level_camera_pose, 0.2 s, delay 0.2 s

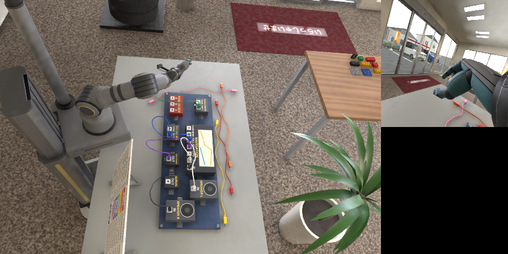R 85 1016 1010, 21 65 73, 76 -58 30, 19, tips 13 18 104, 13 61 105, 5 37 62. Base. Camera 1184, 9 85 52, 99 -11 0
R521754503521565573576442530019t500500500i500500500m500500500 B500500500

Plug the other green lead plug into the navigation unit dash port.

R493765499481563575585472545019i500499500m500500499
